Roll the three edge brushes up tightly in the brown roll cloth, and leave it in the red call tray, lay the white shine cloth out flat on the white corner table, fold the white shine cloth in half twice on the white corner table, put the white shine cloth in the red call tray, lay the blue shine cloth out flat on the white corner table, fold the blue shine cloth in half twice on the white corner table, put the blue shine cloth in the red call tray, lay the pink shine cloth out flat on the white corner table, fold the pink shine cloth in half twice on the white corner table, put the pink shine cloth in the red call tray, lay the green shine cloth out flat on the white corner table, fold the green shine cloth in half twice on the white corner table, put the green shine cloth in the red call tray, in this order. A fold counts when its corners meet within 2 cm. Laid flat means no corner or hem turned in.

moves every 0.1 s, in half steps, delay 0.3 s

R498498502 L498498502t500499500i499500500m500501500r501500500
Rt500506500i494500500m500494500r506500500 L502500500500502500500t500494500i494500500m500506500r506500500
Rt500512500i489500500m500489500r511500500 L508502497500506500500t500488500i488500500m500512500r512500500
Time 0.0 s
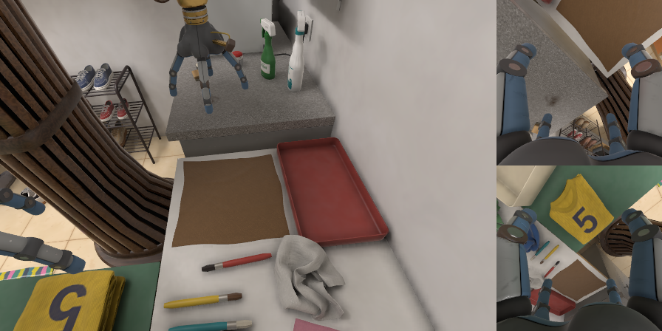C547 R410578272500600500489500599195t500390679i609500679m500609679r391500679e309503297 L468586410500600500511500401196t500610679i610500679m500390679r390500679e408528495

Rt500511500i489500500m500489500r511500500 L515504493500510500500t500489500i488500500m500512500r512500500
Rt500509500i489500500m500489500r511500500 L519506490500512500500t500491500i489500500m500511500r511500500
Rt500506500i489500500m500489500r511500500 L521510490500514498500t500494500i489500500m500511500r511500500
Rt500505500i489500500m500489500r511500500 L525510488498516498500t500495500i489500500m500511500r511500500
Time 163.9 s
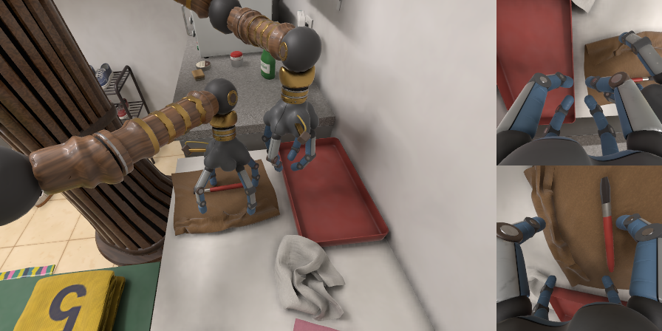C547 R483635346500594467575522563165t500407679i596501679m499592679r408500679e416551292 L523614358495599486437486424040t500530679i530500679m500470678r471500679e480550461

R496496504500498500500
R494496506502496500500
R495494508502494500500
R493494509502492502500
R491494509504492502500
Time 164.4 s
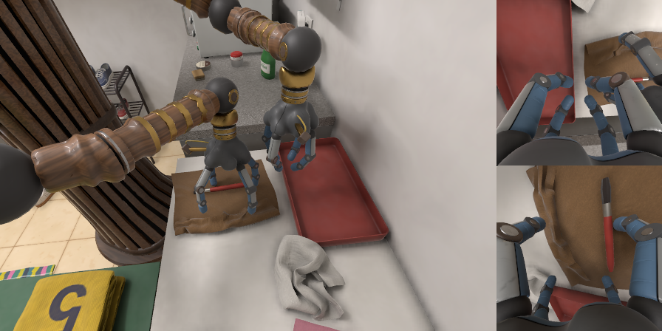C547 R483635346500594467574522564165t500407679i593500679m499592679r408500679e416551291 L523614358495599486437486424040t500530679i530500679m500470678r471500679e480550461

R491494509504492502500
R491494507502490500500
R490496505502490500500e502490494
R488498503502492502500
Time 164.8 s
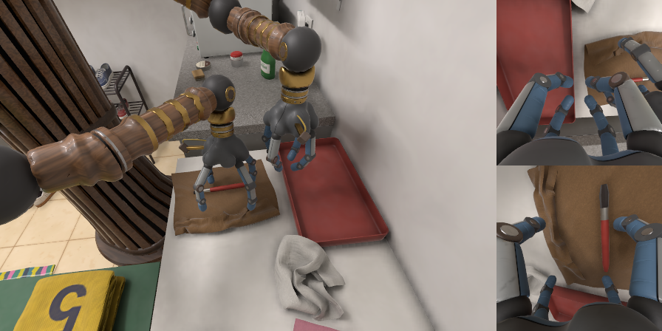C547 R482634348501595470570521568165t500407679i593500679m499592679r408500679e415550290 L523614358495599486437486424040t500530679i530500679m500470678r471500679e480550461

R486500503500492502500
R482502503500490500500
R482502501500492500500
R484504499500494500500
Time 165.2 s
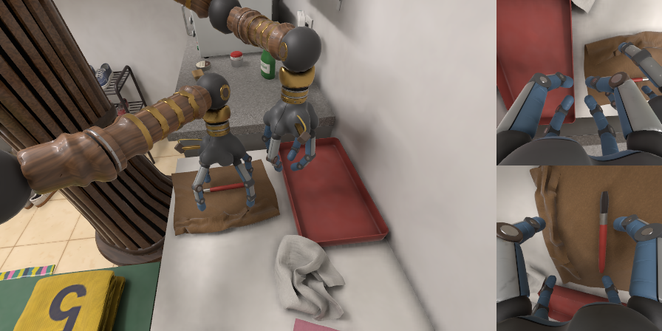C547 R480634349502596471565521573165t500407679i593500679m499592679r408500679e414549289 L523614358495599486437486424040t500530679i530500679m500470678r471500679e480550461

R488506501500496500500
R494506500500498500500
R496508500
R498510500
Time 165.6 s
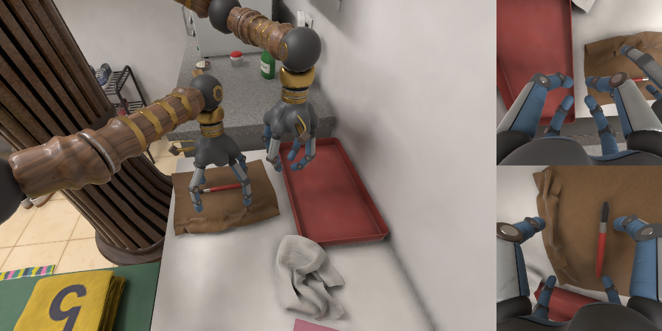C547 R476635349504596471560521577165t500407679i593500679m499592679r408500679e412549287 L523614358495599486437486424040t500530679i530500679m500470678r471500679e480550461

R498508500
R500504498
hold
R500500496
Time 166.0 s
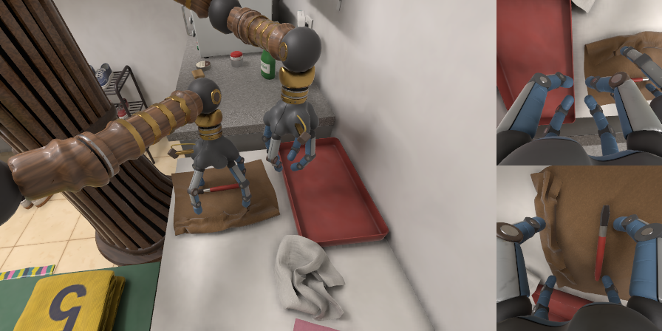C547 R476637349504596471560521577165t500407679i593500679m499592679r408500679e412550287 L523614358495599486437486424040t500530679i530500679m500470678r471500679e480550461

R500500494
R499500492
R499500492
R499500490502500500500
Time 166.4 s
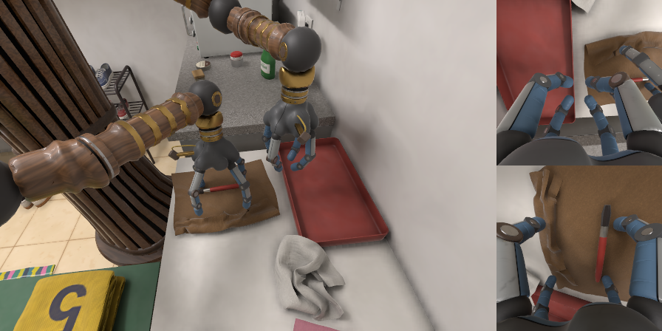C547 R476637348504596471560521577165t500407679i593500679m499592679r408500679e412550287 L523614358495599486437486424040t500530679i530500679m500470678r471500679e480550461

R499500490
R499500488
R499500488
R501498488502500500500
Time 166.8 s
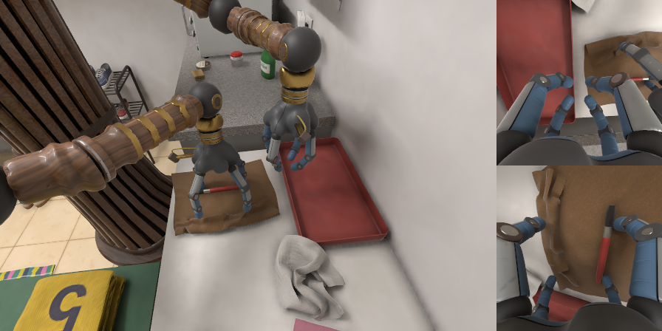C547 R477638346504596472560520578165t500407679i593500679m499592679r408500679e410550285 L523614358495599486437486424040t500530679i530500679m500470678r471500679e480550461

R501498486
R501500486502500500500
R501500486
R501500484502500500500
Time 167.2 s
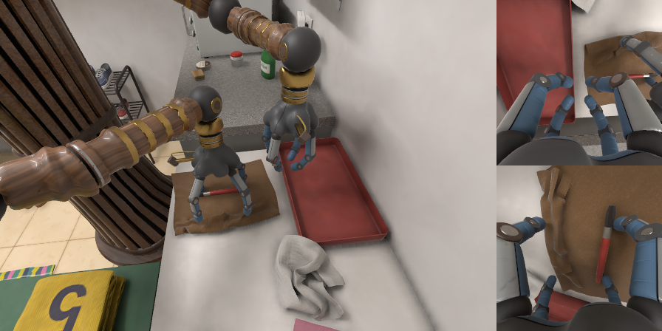C547 R477638343504596473560519578165t500407679i593500679m499592679r408500679e408549283 L523614358495599486437486424040t500530679i530500679m500470678r471500679e480550461

R501500484
R501498484502500500500
R501498484
R501498484502500500500
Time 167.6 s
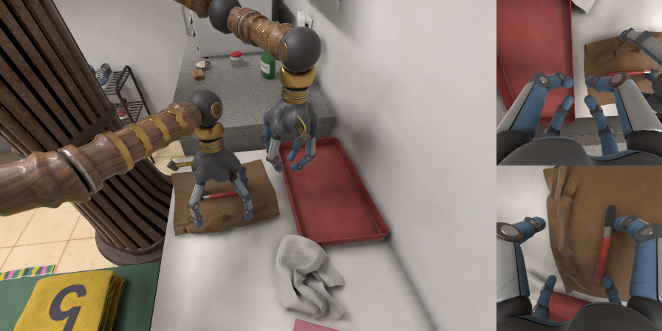C547 R478638339504597474560518578165t500407679i593500679m499592679r408500679e406549281 L523614358495599486437486424040t500530679i530500679m500470678r471500679e480550461

R501500486502500502500
R501500486e500492494
R501498484502500500500
R501498484
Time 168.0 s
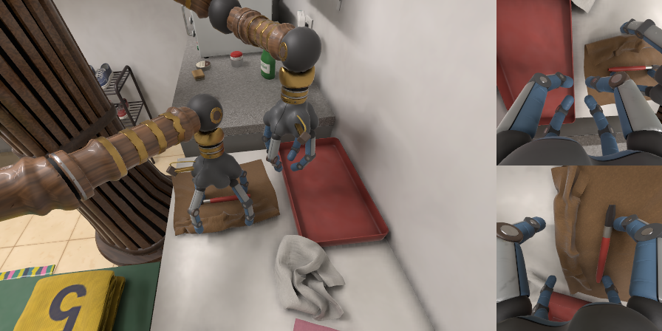C547 R478638335504597476560517578165t500407679i593500679m499592679r408500679e404549279 L523614358495599486437486424040t500530679i530500679m500470678r471500679e480550461

R501498486
R501498486502500500500
R501498486
R501498488
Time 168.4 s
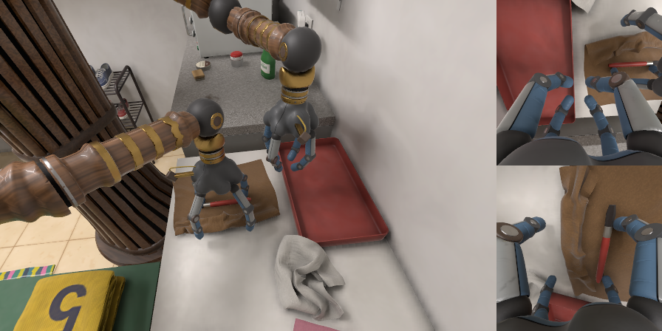C547 R479639332504597477560516579165t500407679i593500679m499592679r408500679e403547277 L523614358495599486437486424040t500530679i530500679m500470678r471500679e480550461

R501498490
R499498492502500500500
R499500492
R499500492
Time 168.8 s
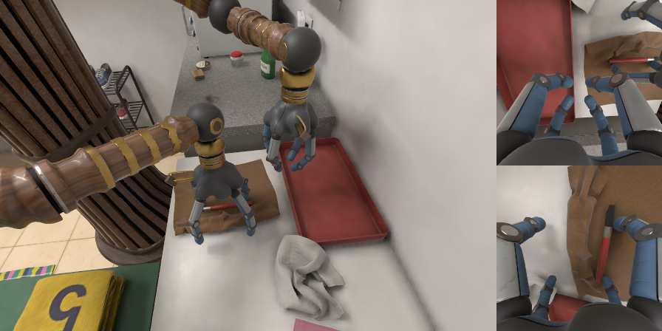C547 R479638329504598478560516579165t500407679i593500679m499592679r408500679e401547276 L523614358495599486437486424040t500530679i530500679m500470678r471500679e480550461

R500498494
R500498496500500500500
R500498498
hold
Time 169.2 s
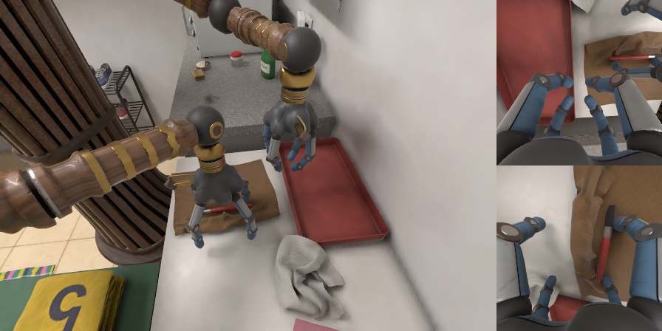C547 R480639327503598479559515579165t500407679i593500679m500592679r408500679e400547275 L523614358495599486437486424040t500530679i530500679m500470678r471500679e480550461

hold
hold
R498498500500502500500
hold
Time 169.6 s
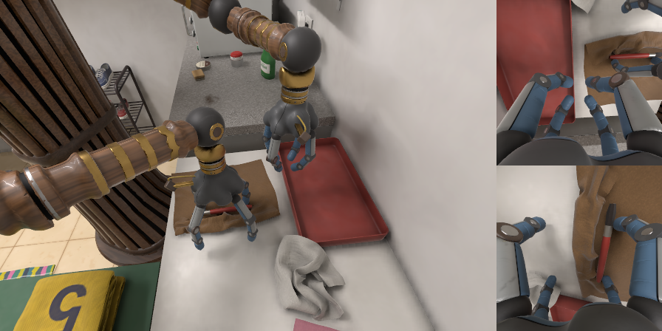C547 R480639326503598479559515579165t500407679i593500679m500592679r408500679e400547275 L523614358495599486437486424040t500530679i530500679m500470678r471500679e480550461

R496498498500504500500
R496498498500506500500
R496498498500506500500
R496498498500506500500
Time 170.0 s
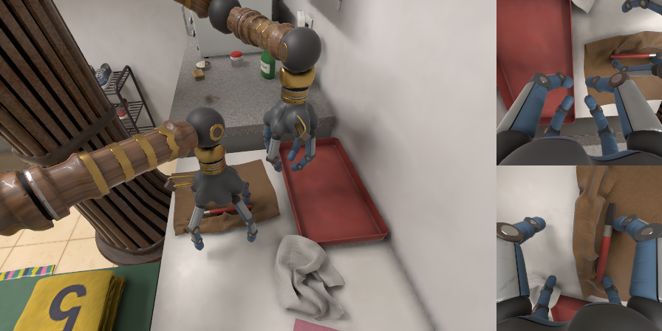C547 R480639326503598479560515578165t500407679i593500679m500592679r408500679e399547274 L523614358495599486437486424040t500530679i530500679m500470678r471500679e480550461

R496498496500508500500
R496498496500508500500
R496498496500508500500
R496500496500508500500
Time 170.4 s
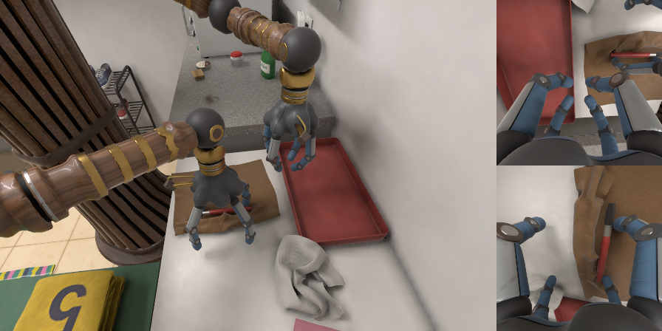C547 R479639325502598480564514575165t500407679i593500679m500592679r408500679e399548274 L523614358495599486437486424040t500530679i530500679m500470678r471500679e480550461

R496500496498506500500
R496498498498506500500
R496498498500506500500m501500500
R498498498500506500500
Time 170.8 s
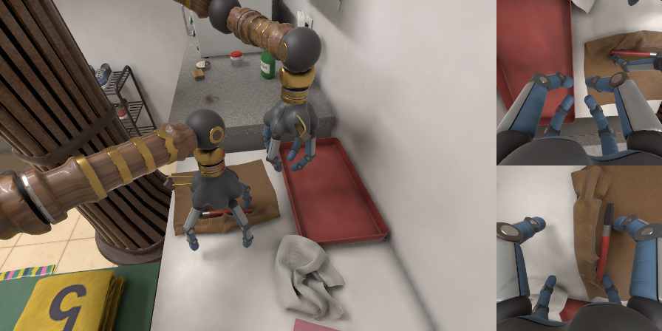C547 R478639324501598480569514571165t500407679i593500679m500592679r408500679e398549274 L523614358495599486437486424040t500530679i530500679m500470678r471500679e480550461

hold
R498498500500502500500
hold
hold
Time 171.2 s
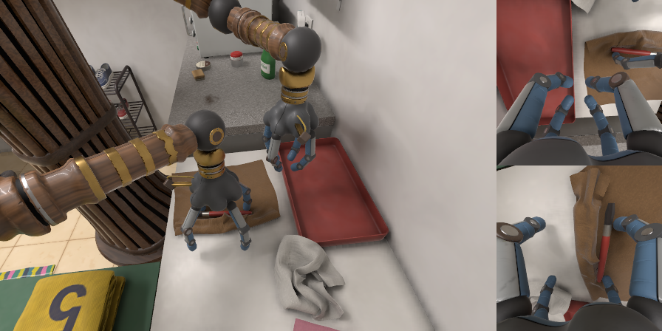C547 R478639323500598479572515568165t500407679i593500679m500592679r408500679e398549274 L523614358495599486437486424040t500530679i530500679m500470678r471500679e480550461

hold
hold
R498494504t500506500i493500500m499494500r506500500
R498488506t500511500i488500500m499489500r512500500e510490501
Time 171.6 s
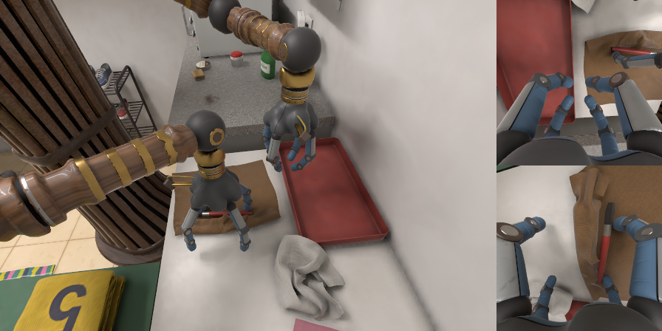C547 R478639323500598479572515568165t500407679i593500679m501592679r408500679e397549274 L523614358495599486437486424040t500530679i530500679m500470678r471500679e480550461

R498482506t500511500i487500500m500488500r513500500
R496478506t500508500i487500500m500488500r513500500
R496478506i487500500m500488500r513500500
R498482506t500504500i487500500m500488500r513500500
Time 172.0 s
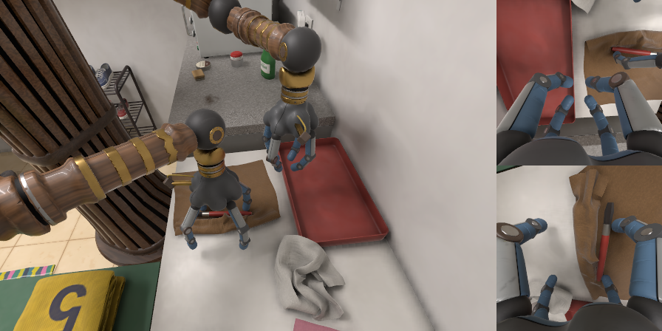C547 R478637323500598479572515568150t500415679i585500678m500585679r416500679e398548274 L523614357495599486437486424040t500530679i530500679m500470678r471500679e480550461

R496486506t500506500i488500500m500488500r512500500
R494488506t500508500i488500500m500488500r512500500
R490490505502498500500t500509500i488500500m500488500r512500500
R486490505504498500500t500511500i488500500m500488500r512500500
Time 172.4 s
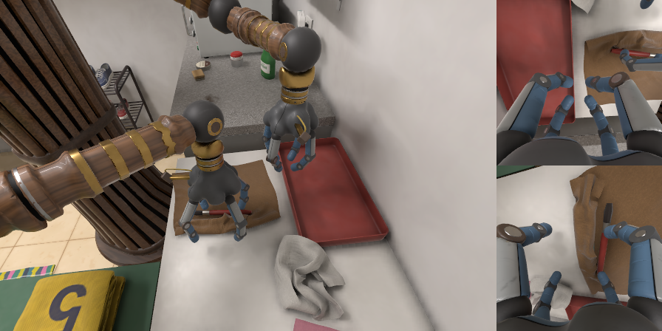C547 R477633325500598479572515568129t500422679i569500678m500571679r431500679e398547273 L523614358495599486437486424040t500530679i530500679m500470678r471500679e480550461

R480490504504498500500t500512500i488500500m500488500r512500500
R478490504504498502500t500512500i489500500m500488500r512500500
R476490504506496502500t500512500i489500500m500488500r512500500
R474490506506496502500t500512500i489500500m500488500r512500500
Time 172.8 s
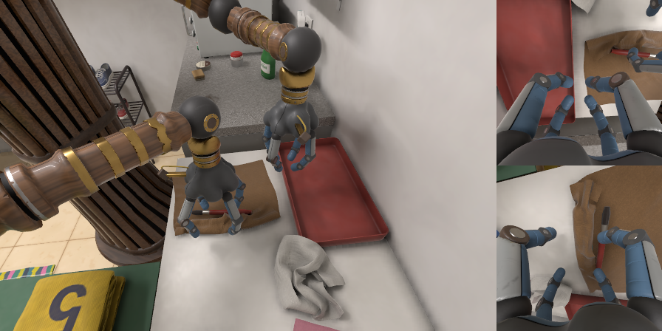C547 R475631325500598481571513569103t500434679i555500679m500557679r445500679e396546272 L523614358495599486437486424040t500530679i530500679m500470678r471500679e480550461

R470492504506496500500t500513500i489500500m500488500r512500500
R470492502508496499500t500513500i488500500m500488500r512500500
R470492502508496501500t500513500i488500500m500488500r512500500
R468494505506496502500t500513500i490500500m500493500r505500500e479498488
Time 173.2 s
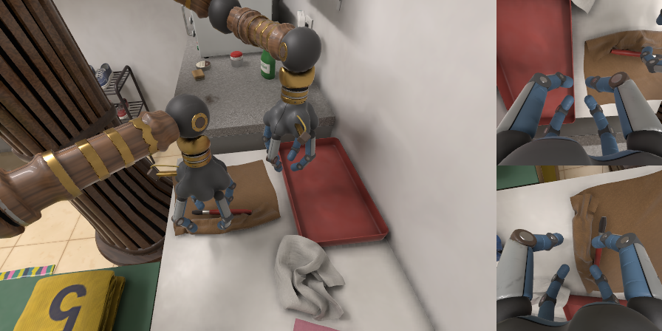C547 R470629326500599485569511571073t500450679i542500679m500543679r459500679e390547269 L523614358495599486437486424040t500530679i530500679m500470678r471500679e480550461

R468494503506496502500t500513500i495500500m500494500r505500500e477496486
R468494503508496501500t500502499i497500499m500496499r504500499
R470494504508496501500t500505497i490500496m500488496r511500496
R472494504506496502500t500502499i499500499m500498499r502500499
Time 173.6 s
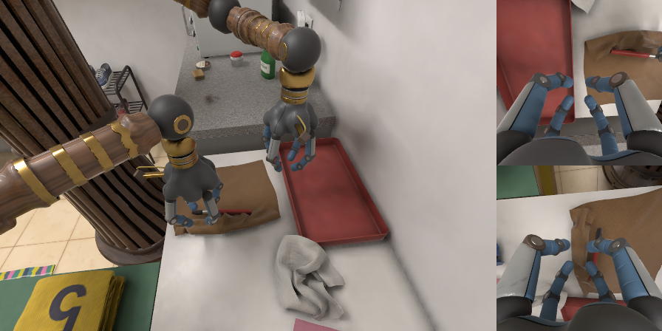C547 R463628327500600491567507574045t500466679i529500679m500531679r471500679e383547265 L523614357495599486437486424040t500530679i530500679m500470678r471500679e480550461

R474494502506496502500t500508498i493500497m500493497r506500497
R474496502t500511496i489500494m500489494r511500494
R478496504504498500500t500512495i484500492m500484492r516500492
R482496503504498500500t500496502i505500503m500505503r495500503
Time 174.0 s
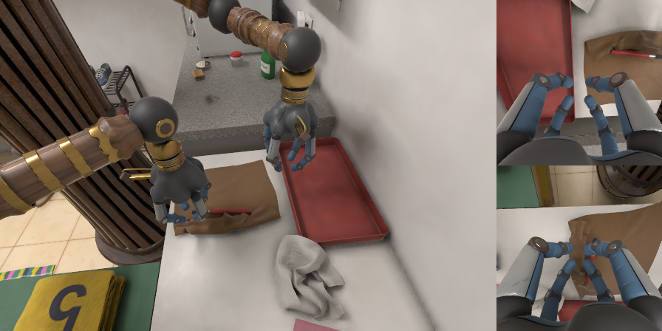C547 R457627327500600496565503576032t500472677i524500677m500524677r477500677e377547263 L523614357495599486437486424040t500530679i530500679m500470678r471500679e480550461

R484496503t500492505i512500507m500513507r487500507
R488498503i513500507
R492500505
R494500504
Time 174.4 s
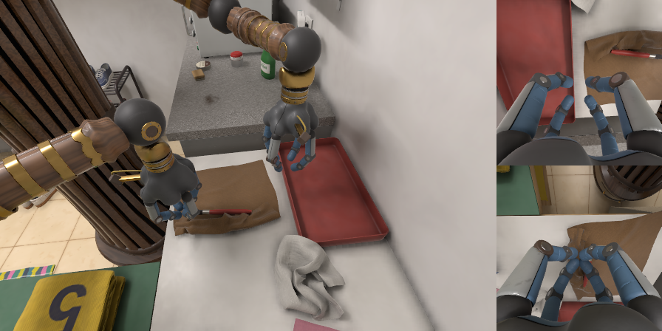C547 R453627327500600499563500577019t500479676i517500674m500517675r484500674e372548261 L523614357495599486437486424040t500530679i530500679m500470678r471500679e480550461

R494500502
R494502502
R494504504
R494506504
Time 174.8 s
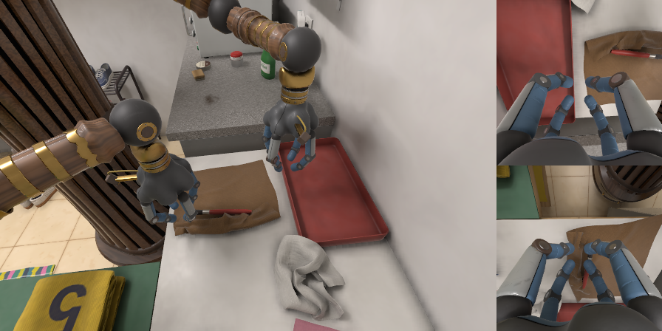C547 R451627327500600499564500577034t500473679i526500679m500527679r474500679e371548261 L523614357495599486437486424040t500530679i530500679m500470678r471500679e480550461

R494506504
R496506502
R496506502
R496506502
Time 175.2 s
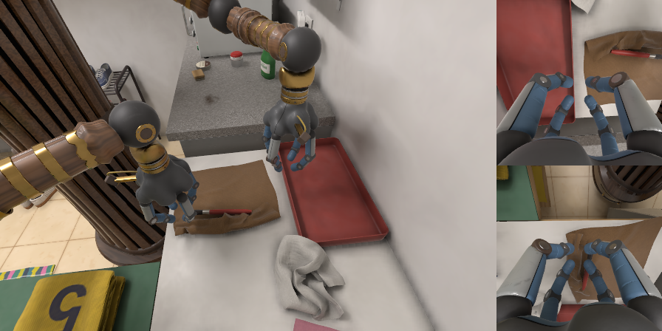C547 R450628328500600499564501577034t500473679i526500679m500527679r474500679e371549262 L523614357495599486437486424040t500530679i530500679m500470678r471500679e480550461

R496506504
R496506504
R496504502
R496504502
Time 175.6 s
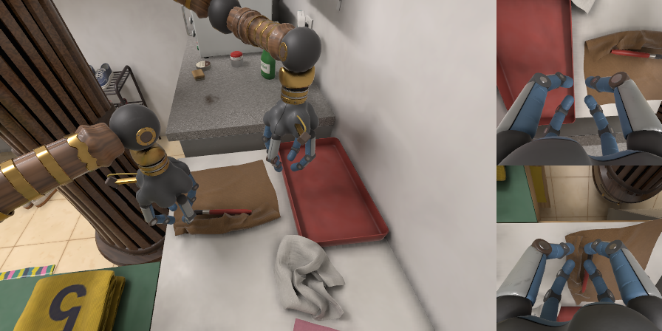C547 R450630328500600499564501577034t500473679i526500679m500527679r474500679e370549262 L523614357495599486437486424040t500530679i530500679m500470678r471500679e480550461

hold
R498502502
R498500502
hold
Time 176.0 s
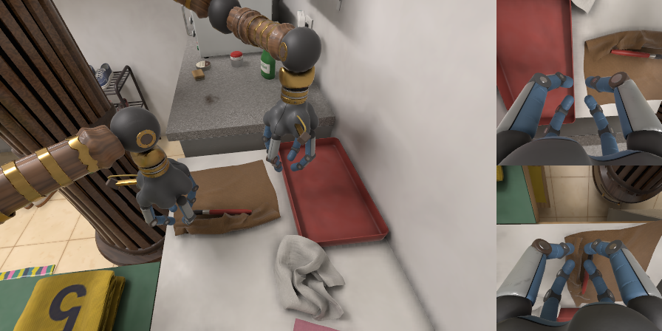C547 R449631328500600499564500577034t500473679i526500679m500527679r474500679e370550262 L523614357495599486437486424040t500530679i530500679m500470678r471500679e480550461

hold
hold
hold
R498498504
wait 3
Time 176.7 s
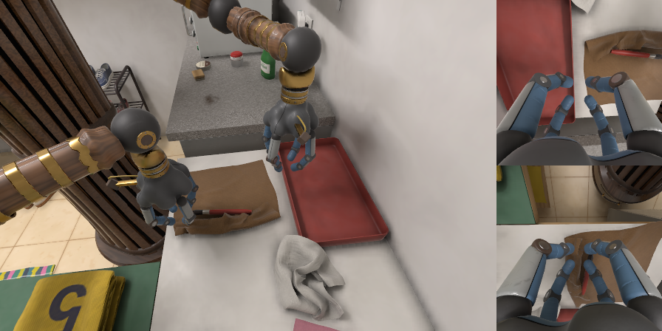C547 R449632328500600499564500577034t500473679i526500679m500527679r474500679e370550262 L523614357495599486437486424040t500530679i530500679m500470678r471500679e480550461

Lt500504502i506500502m500496502r493500502
Lt500523507i532500508m500477507r467500508
Lt500546507i578500501m500449507r422500501
Lt500563501i599500482m500436501r401500482
Lt500554494i575500478m500442493r426500478
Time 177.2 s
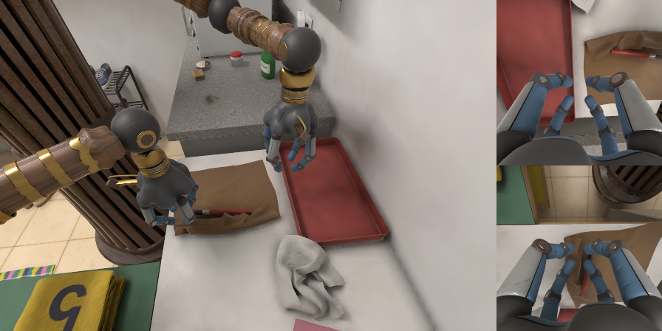C547 R449632328500600499564500577034t500473679i526500679m500527679r474500679e370550262 L523614357495599486437486424053t500537682i538500682m500464681r462500682e480550461

Lt500534492i538500482
Lt500516495i516500489m500483495r484500489
Li512500490r488500491
Li510500492
